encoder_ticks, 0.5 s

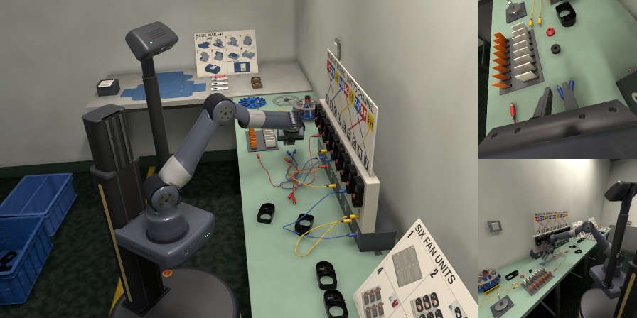R joints -62 50 58 43 59 -81, 243 625 67, -37 54 -76, 82 57 0, 23. Torso joints 355. Base. Camera 1049 -874 956, -51 70 -49, 83 56 -6
1341,2615,2707,2536,2716,1127,23,355,0,0,2048

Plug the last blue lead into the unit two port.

1346,2643,2683,2541,2753,1079,23,355,0,0,2048
